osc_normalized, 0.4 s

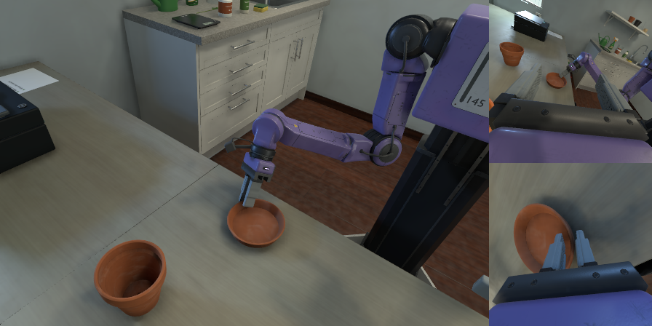R 453 -424 29, 50 9 -86, -49 -78 -38, 22. L 559 16 328, -13 -99 -7, -97 11 23, 94. Camera 922 -130 619, -64 -43 -64, -60 79 7

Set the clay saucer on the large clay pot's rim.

[0.013, 0.003, -0.021, 0.000, 0.000, 0.000, 0.53, 0.000, 0.000, 0.000, 0.000, 0.000, 0.000, -1.00]
